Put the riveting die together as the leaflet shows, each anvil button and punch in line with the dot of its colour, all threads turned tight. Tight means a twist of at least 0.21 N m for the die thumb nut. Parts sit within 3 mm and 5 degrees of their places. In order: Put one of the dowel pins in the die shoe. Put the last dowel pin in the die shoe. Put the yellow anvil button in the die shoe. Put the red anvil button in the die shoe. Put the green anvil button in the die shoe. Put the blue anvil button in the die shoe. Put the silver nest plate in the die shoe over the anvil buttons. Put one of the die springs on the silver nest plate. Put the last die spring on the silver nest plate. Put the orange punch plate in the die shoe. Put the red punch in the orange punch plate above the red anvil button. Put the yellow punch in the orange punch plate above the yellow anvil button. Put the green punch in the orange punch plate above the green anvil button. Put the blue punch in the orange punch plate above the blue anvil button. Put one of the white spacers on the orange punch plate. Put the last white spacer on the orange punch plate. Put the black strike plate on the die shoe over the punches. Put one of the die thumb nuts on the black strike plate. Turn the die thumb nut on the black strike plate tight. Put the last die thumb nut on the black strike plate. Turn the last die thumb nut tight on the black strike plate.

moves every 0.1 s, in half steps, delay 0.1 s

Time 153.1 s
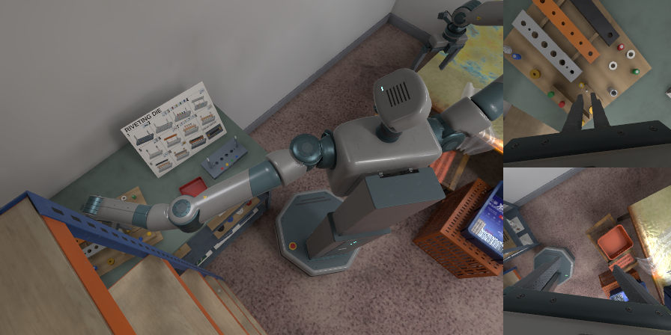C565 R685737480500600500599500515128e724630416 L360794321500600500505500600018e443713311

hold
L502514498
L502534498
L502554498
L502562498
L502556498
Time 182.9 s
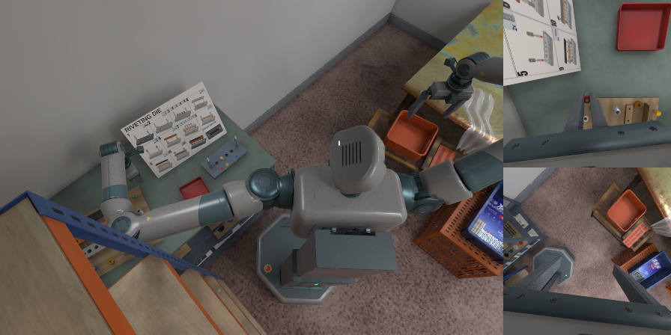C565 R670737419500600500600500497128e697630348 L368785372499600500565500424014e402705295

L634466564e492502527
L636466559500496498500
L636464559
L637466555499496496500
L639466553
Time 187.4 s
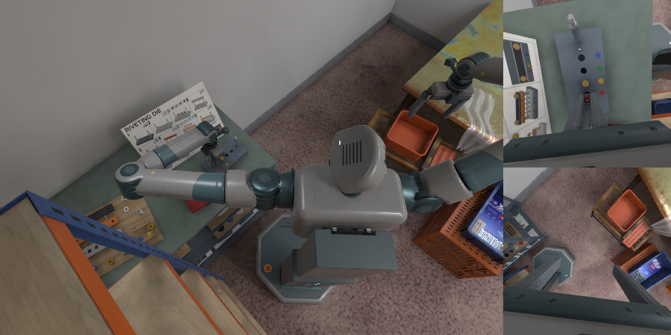C565 R671737419500600500600500497128e697630348 L448801401500600500569500427014e397708338

L502504498
L502512500
L502518500
L502518500
L500518498
L502516498
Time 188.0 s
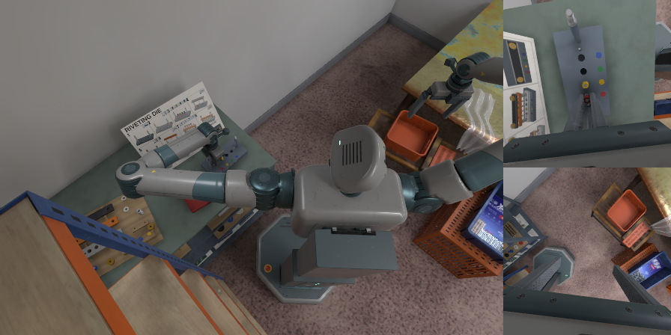C565 R671737419500600500600500497128e697630348 L448804401500600500569500427014e397708339

L500512498
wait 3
L502498498
hold
hold
L502498498500500500514
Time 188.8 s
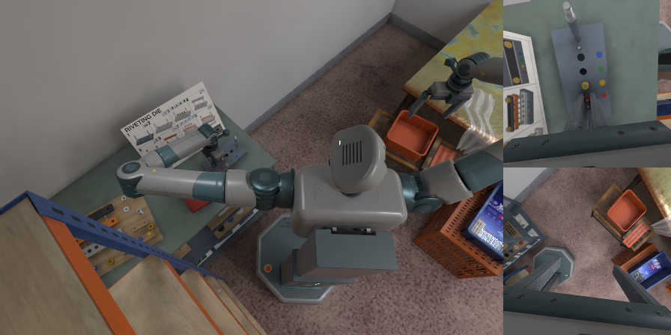C565 R671737419500600500600500497128e697630348 L448806401500600500569500427014e397709339

hold
hold
hold
L500486498
L500468498
L500436498
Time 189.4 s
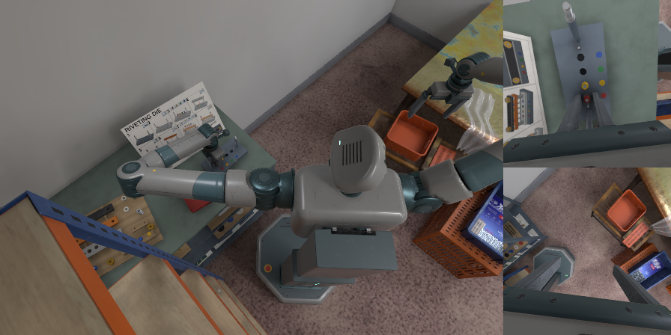C565 R671737419500600500600500497128e697630348 L448806401500600500569500427028e397708339

L500402498
L498376498
L494362499
Re501502504 L469376496e498492460
L428406494498498500500
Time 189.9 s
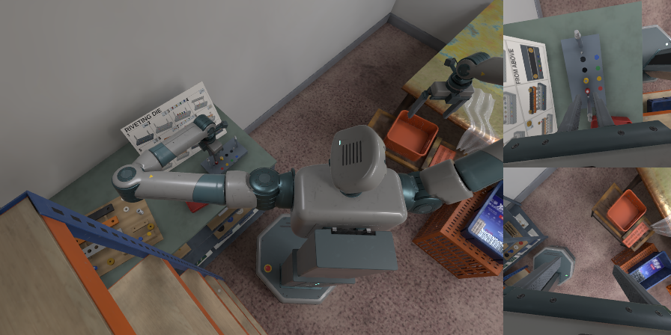C565 R671737419500600500600500497128e697630348 L447787401500600501569500427028e397705334

L388444492
L363474485
L354496480500498500500
L353508473500496500500e504502429
L354514466
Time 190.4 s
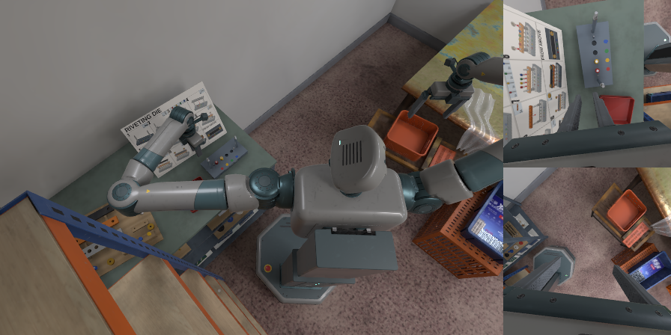C565 R671737419500600500600500497128e697630348 L427776400501600500570499428028e397704320

L357516460
L360518451500498502500
L361518445
L364518437501496504500e510500446
L367516430e511500452
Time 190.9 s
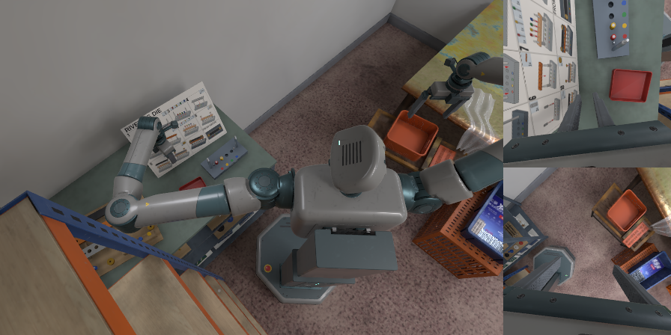C565 R671737419500600500600500497128e697630348 L398779392502600500571499429028e399704308

L372516423e512502454
L377516417500498502500e512500456
L382518410500498502500e512500458
L387522405500496502500e511504462
L395530402
